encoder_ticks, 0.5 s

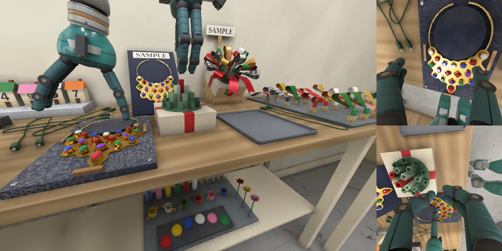R joints 108 53 -65 96 99 -99 -112, 496 -105 1019, 1 1 -100, -100 0 -1, 13, tips 0 -16 146, 12 14 147, -12 15 146. L joints 117 42 -92 86 -81 91 -22, 519 103 934, 0 26 -97, 2 -97 -26, 126, tips 0 76 146, 12 -74 147, -12 -74 147. Torso joints 436. Base. Head -16 23. Camera 193 -26 1010, 89 -26 -38, -28 -96 0
3276,2653,1311,3137,3176,916,773,13,0,-16,146,12,14,147,-12,15,146,3381,2530,1003,3029,1123,3086,1797,126,0,76,146,12,-74,147,-12,-74,147,436,0,0,2048,1865,2304

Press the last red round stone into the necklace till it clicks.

3272,2669,1314,3149,3179,913,800,15,0,-18,146,12,17,147,-12,17,146,3378,2529,1002,3027,1121,3083,1795,126,0,75,146,12,-74,147,-12,-74,147,436,0,0,2048,1865,2304
